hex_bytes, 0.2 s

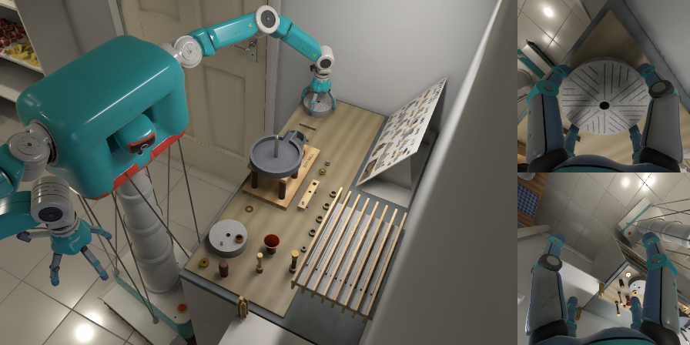R -384 906 525, 0 100 0, 61 0 79, 126, tips 0 -73 123, 72 0 123, 0 72 123, -72 0 123. L 254 1233 1440, 0 100 0, 47 0 89, 119, tips 0 67 123, 64 0 123, 0 -65 123, -67 0 123. Base. Camera 1279, 1 76 65, 100 -1 0

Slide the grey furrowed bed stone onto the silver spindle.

8008008008008008000008008008008008008008008008008008008008008008008008008003798006948056018007C3800A207B2A2B8007BE800800800
